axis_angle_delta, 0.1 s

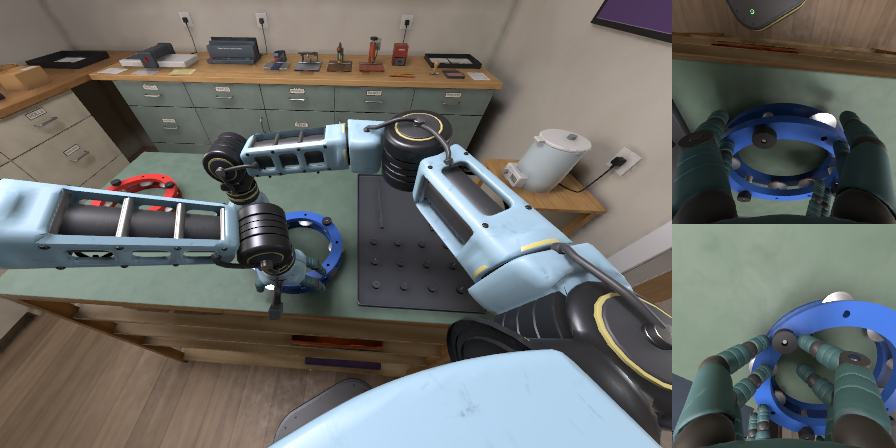R 508 -21 55, 0 0 -100, 8 -100 0, 28, tips 18 -22 131, 19 22 131, -19 22 131, -19 -22 131. L 368 -50 47, 20 -9 -98, 43 90 0, 112, tips 19 66 131, 19 -66 131, -19 -66 131, -19 66 131. Base. Head -26 49. Camera 121 -34 495, 59 -29 -76, -44 -90 0

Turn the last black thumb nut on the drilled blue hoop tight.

right position: 0.7 -1.2 0.0; rotation: 0.00 0.01 1.00 40.0; thumb: 0.0 0.0 0.0; index: 0.0 0.0 0.0; middle: 0.0 0.0 0.0; ring: 0.0 0.0 0.0
left position: 0.0 0.1 -1.0; rotation: 0.49 0.87 0.06 1.3; middle: 0.0 2.4 0.5; ring: 0.0 -2.4 0.6
base: 0.0 0.0 0.0
